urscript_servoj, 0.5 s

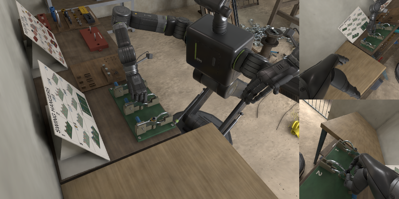R joints 115 41 -102 104 111 -50 -18, 490 -62 60, -1 -1 -100, 26 97 -1, 4, tips 17 33 107, 19 58 108, 7 44 65, -10 42 58, -22 41 53. L joints 127 80 -55 108 114 -109 12, 326 367 311, 0 0 -100, -87 49 0, 96, tips 15 12 123, 21 -106 124, 4 -106 125, -13 -107 122, -28 -104 102. Torso joints 171. Base. Camera 999 546 861, -48 -52 -71, -75 67 2
servoj([2.0115, 0.7100, -1.7730, 1.8082, 1.9376, -0.8791, -0.3067]) # right
rq_move(246) # right
set_thumb([0.017, 0.033, 0.107]) # right
set_index([0.019, 0.058, 0.108]) # right
set_middle([0.007, 0.044, 0.065]) # right
set_ring([-0.010, 0.042, 0.058]) # right
set_little([-0.022, 0.041, 0.053]) # right
servoj([2.2242, 1.4039, -0.9544, 1.8883, 1.9975, -1.8973, 0.2033]) # left
rq_move(0) # left
set_thumb([0.015, 0.012, 0.123]) # left
set_index([0.021, -0.106, 0.124]) # left
set_middle([0.004, -0.106, 0.125]) # left
set_ring([-0.013, -0.107, 0.122]) # left
set_little([-0.028, -0.104, 0.102]) # left
set_torso([0.171])
set_base([0.000, 0.000, 0.0000])

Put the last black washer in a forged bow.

rq_move(224) # right
set_thumb([0.017, 0.028, 0.108]) # right
set_index([0.018, 0.065, 0.108]) # right
set_middle([0.007, 0.043, 0.070]) # right
set_ring([-0.010, 0.042, 0.060]) # right
set_little([-0.022, 0.041, 0.055]) # right
set_base([0.000, 0.000, -0.0002])
